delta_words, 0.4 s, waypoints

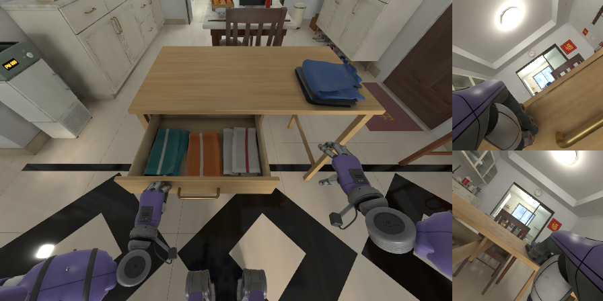R 309 434 254, 1 79 62, 0 -62 79, 96, tips 15 -12 123, 21 105 124, 4 106 125, -12 107 122. L -201 513 204, 0 67 74, 0 74 -67, 0, tips 13 -43 122, 22 -51 126, 4 -50 125, -13 -51 122. Base. Head 0 54. Camera 1214, 0 81 58, 100 0 0

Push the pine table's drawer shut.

R right 0t500500500i500500500m500499500r500500500 L down 1 away 12 tipaway 0t500499500i500501500m500500500 B500500500
